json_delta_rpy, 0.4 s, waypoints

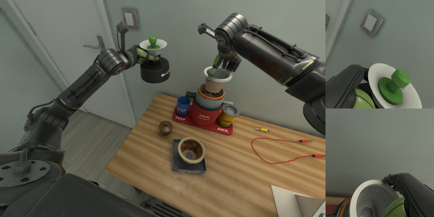R 645 -21 314, 5 9 -99, 89 -45 0, 96, tips 16 -19 120, 21 111 121, 4 110 123, -12 106 122, -28 104 102. L 604 270 369, 70 -63 -34, -67 -74 0, 52, tips 15 -13 124, 24 -79 126, 6 -80 125, -10 -43 56, -22 -41 51. Base. Head 21 47. Camera 99 31 614, 64 24 -73, 36 -93 0

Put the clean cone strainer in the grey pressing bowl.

{"right": {"position": {"x": -0.1, "y": 0.9, "z": -6.1}, "rotation": {"roll": 0.0, "pitch": -0.2, "yaw": 0.1}, "thumb": {"thumb_x": -2.3, "thumb_y": 10.2, "thumb_z": 2.5}, "index": {"index_x": -1.1, "index_y": -12.5, "index_z": 4.0}, "middle": {"middle_x": 0.9, "middle_y": -7.8, "middle_z": 1.1}, "ring": {"ring_x": 0.2, "ring_y": -4.1, "ring_z": 1.3}}, "left": {"position": {"x": -0.2, "y": -0.1, "z": 0.6}, "grip": 0.39, "thumb": {"thumb_x": 2.8, "thumb_y": -32.0, "thumb_z": -7.0}, "index": {"index_x": -1.0, "index_y": 14.7, "index_z": -2.2}, "middle": {"middle_x": 0.4, "middle_y": 16.2, "middle_z": -4.0}, "ring": {"ring_x": -0.1, "ring_y": -0.3, "ring_z": -0.1}, "little": {"little_x": 0.7, "little_y": 0.8, "little_z": 0.8}}, "base": {"forward": 0.2, "left": 0.0, "turn_left": 0.0}}
